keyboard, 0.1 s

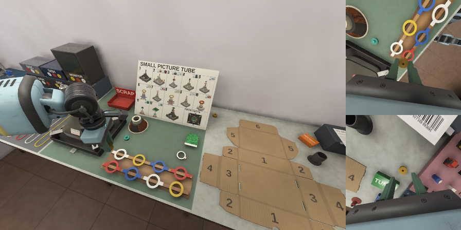R 750 493 183, 0 100 0, 89 0 46, 42. L -235 422 274, 0 100 -1, 5 -1 -100, 23. Base. Head 0 44. Camera 554, 0 70 72, 100 0 0

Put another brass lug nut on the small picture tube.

R> a1 f14 w2 L> x4
